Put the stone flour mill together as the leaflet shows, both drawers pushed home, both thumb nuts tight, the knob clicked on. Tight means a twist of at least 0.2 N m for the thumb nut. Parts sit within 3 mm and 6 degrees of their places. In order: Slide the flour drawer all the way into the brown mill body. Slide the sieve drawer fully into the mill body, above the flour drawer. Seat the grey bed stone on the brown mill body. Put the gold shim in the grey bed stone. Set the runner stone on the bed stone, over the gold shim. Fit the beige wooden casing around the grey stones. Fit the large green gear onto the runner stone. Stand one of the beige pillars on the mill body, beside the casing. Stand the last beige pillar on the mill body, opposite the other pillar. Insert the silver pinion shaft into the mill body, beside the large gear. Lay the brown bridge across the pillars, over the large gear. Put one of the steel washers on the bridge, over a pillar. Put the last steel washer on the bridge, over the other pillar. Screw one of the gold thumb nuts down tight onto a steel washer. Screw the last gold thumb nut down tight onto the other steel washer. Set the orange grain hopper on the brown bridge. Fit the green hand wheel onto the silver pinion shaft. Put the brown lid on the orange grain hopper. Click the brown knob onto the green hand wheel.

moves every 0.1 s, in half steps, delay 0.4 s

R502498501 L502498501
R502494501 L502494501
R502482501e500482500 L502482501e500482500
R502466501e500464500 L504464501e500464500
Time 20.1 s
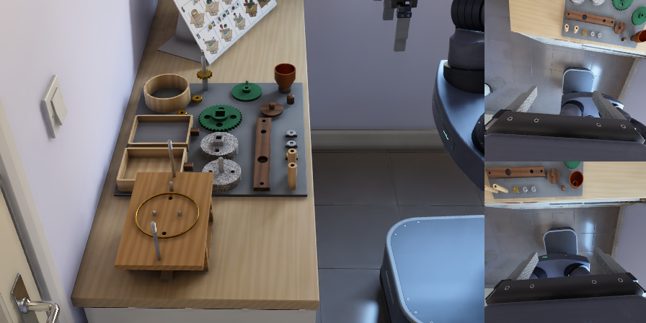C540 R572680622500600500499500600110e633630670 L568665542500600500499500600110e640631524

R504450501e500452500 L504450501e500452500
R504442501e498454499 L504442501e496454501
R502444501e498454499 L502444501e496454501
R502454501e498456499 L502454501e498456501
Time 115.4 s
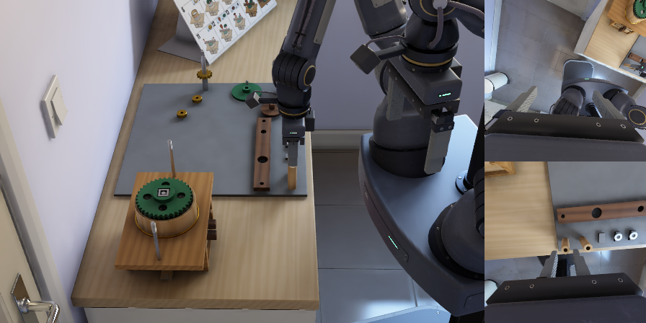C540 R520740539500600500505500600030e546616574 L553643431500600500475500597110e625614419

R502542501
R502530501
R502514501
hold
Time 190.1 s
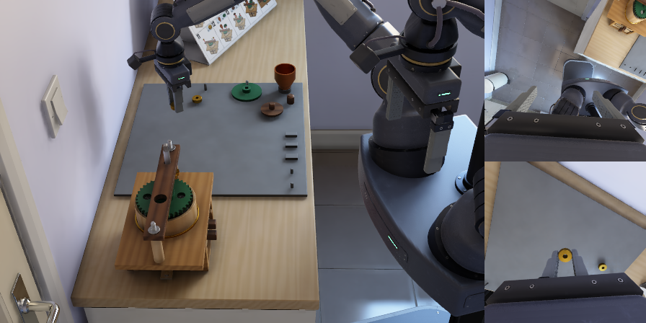C540 R451737588500600500449500586025e522646592 L553643432500600500475500597110e625614419

R502448411498442499500e493492481
R502448411500442500500
R504452411500444500500
R503452407500442500500
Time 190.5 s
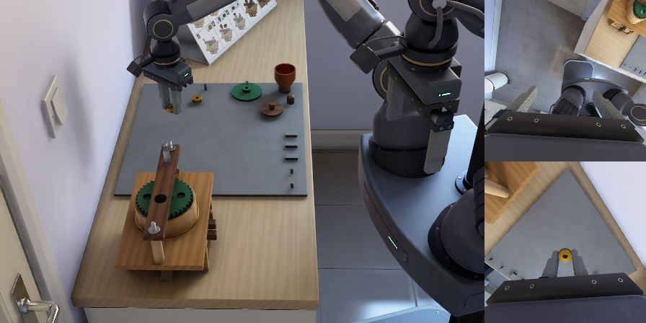C540 R451728572500600500422500562025e522640587 L553643432500600500475500597110e625614419

R501454404500442500500
R501454404500442500500
R501456404500444500500
R503458401500442500500
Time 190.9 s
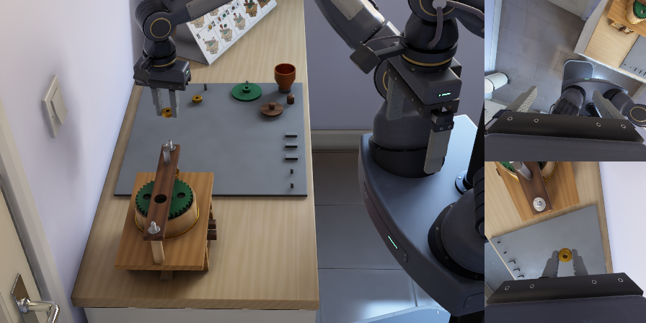C540 R451717554500600500403500526025e521638582 L553643432500600500475500597110e625614419

R501460398500442500500
R503464399498442499500e467518448
R501468398498442499500e467522444
R503472401500444500500e469520436
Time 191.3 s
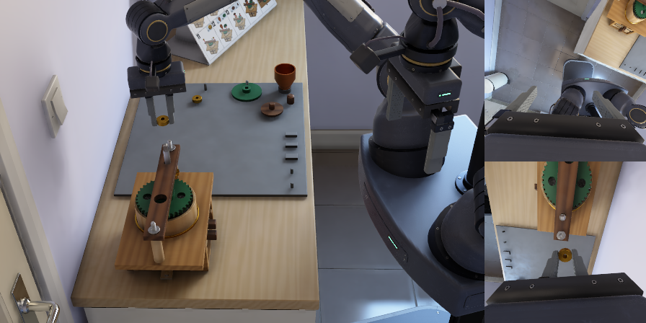C540 R451708534500600500401500485025e517638575 L553643431500600500475500597110e625614419

R502476396499442502500
R502482396499442502500
R502490394500442500500
R502500396500444500500
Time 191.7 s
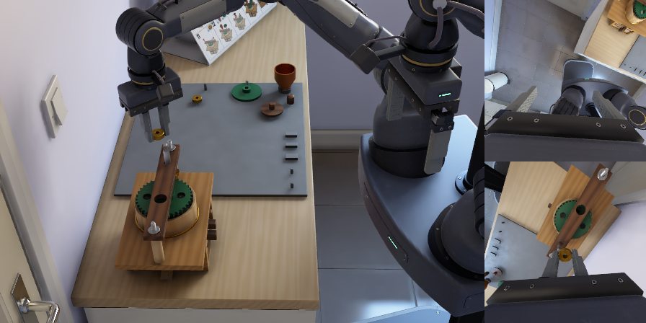C540 R451700511501600500419501442025e511641564 L553643431500600500475500597110e625614419

R503516401500444500500
R501532404498446501500
R503540421498458501500
R502542444
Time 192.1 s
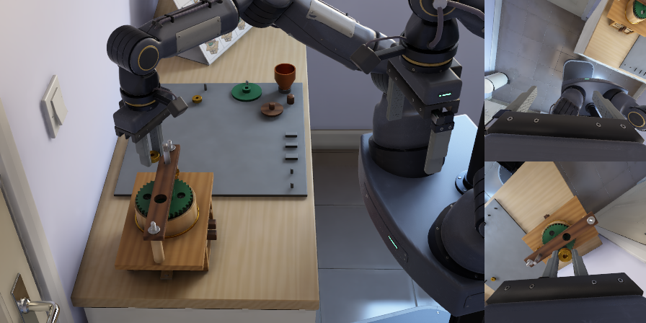C540 R451698489501600501449501414025e506645547 L553644431500600500475500597110e625614419

R501532469500494500500
hold
hold
hold
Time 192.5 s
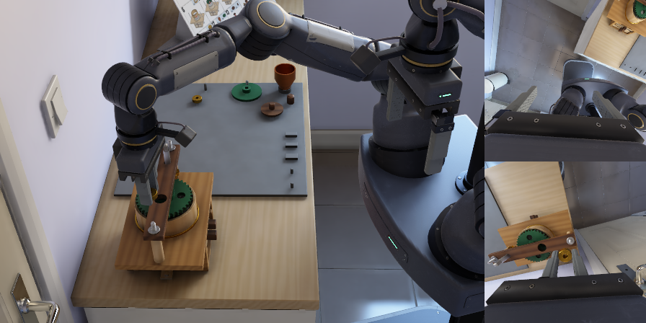C540 R451704471501600500481500402025e503653530 L553644431500600500475500597110e625614419

R503498503
hold
hold
hold
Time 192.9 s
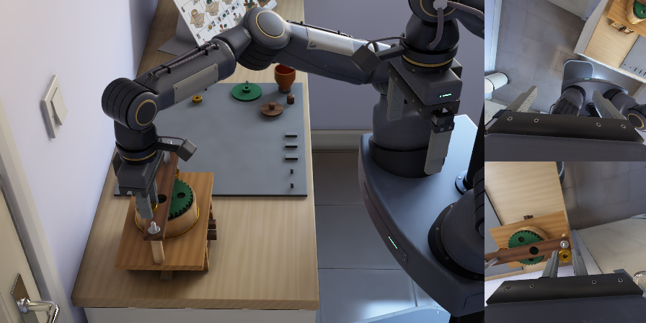C540 R451707468501600500481500402025e503655526 L553644431500600500475500597110e625614419

hold
R503500505
hold
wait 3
R501502502
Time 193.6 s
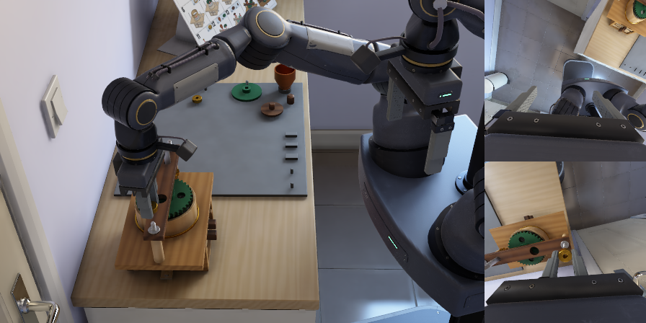C540 R451707468501600500481500402025e503655527 L553644431500600500475500597110e625614419

R501508502
R501510502
R502510501
R502510501
R501510502
R501508502
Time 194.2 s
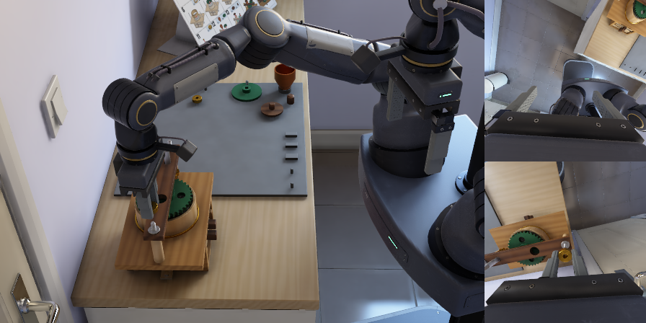C540 R451709469501600500481500402025e502655527 L553644431500600500475500597110e625614419

R503508503
R503510503
R501510502
R502510501e496512505
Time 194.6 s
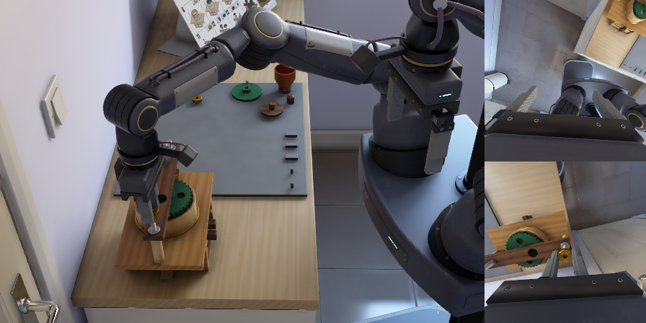C540 R451711468501600500481500402025e502656528 L553644431500600500475500597110e625614419

R502508501
R501506502
R501506502
R502508501
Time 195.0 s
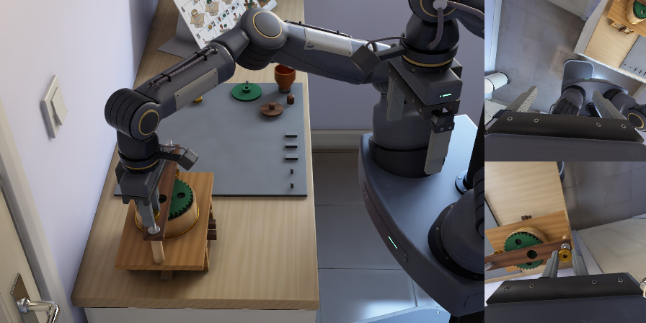C540 R451713469501600500481500402025e502657528 L553644431500600500475500597110e625614419

R504508501
R504508501
R501510502
R501510502
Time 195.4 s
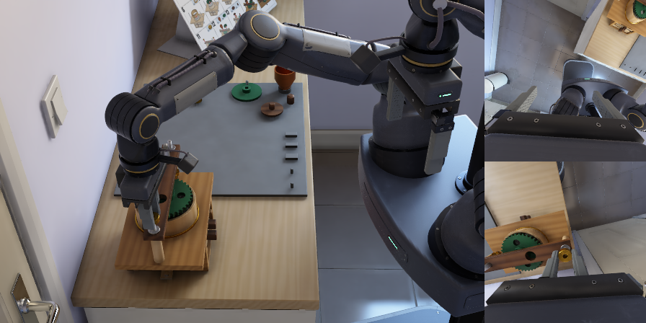C540 R451715469501600500481500402025e501658529 L553644431500600500475500597110e625614419

R501508502
R502504501
hold
hold
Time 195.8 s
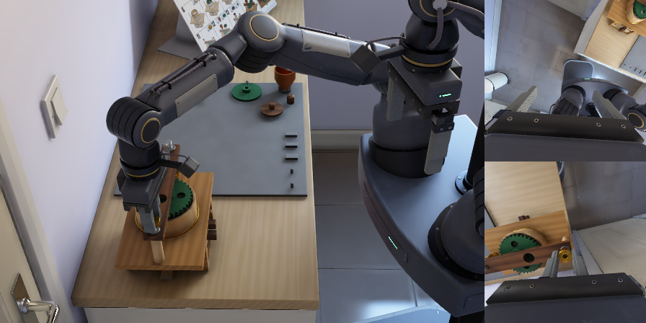C540 R451717468501600500481500402025e501659529 L553644431500600500475500597110e625614419

R503502503500544500500
R503502503500590500500
R503502503500614500500
R503502503502616501500
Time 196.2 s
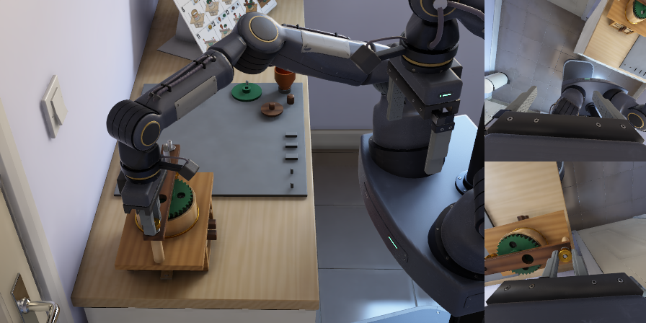C540 R451718468501600500481500402025e500659529 L553644431500600500475500597110e625614419

R501502502502614501500e504498495
R502502501502614501500
R502502501500614500500
R502502501500616500500
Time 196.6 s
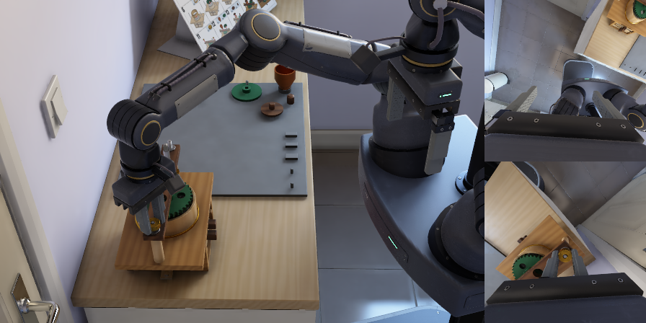C540 R451718469501600500430500429025e501658529 L553644431500600500475500597110e625614419

R501502502500618500500
R501502502500616500500
R501502502500616500500e504494495
R501502502500616500500
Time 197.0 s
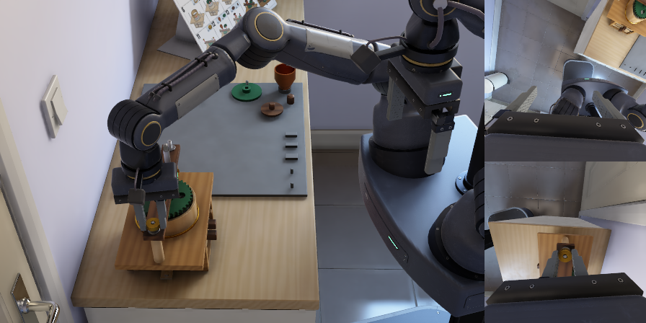C540 R451718469500600500401500490025e502656528 L553643431500600500475500597110e625614419

R499502502500616500500
R499502502502616501500
R499502502500616500500e503496490
R499502502500616500500
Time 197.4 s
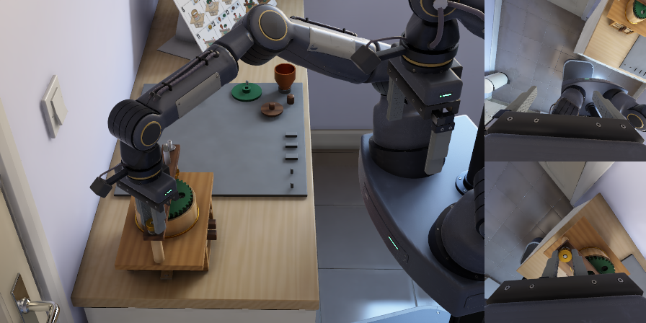C540 R451718469500600500430500572025e503654527 L553644431500600500475500597110e625614419

R499502502500616500500
R499502504502614501500
R499502504502616501500
R501502504502614501500e504496493
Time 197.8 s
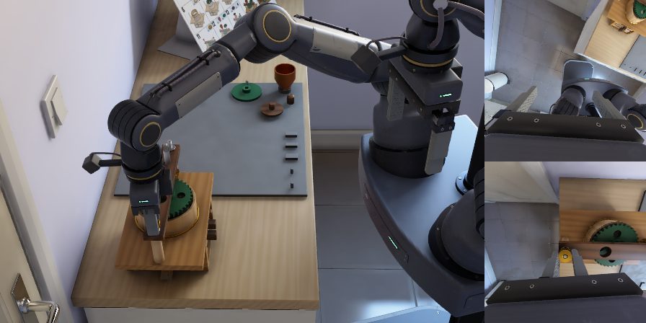C540 R451719468501600500504500600025e505652525 L553643431500600500475500597110e625614419

R501502504502616501500
R501502504502616501500
R501502504502614501500
R501502504502608501500
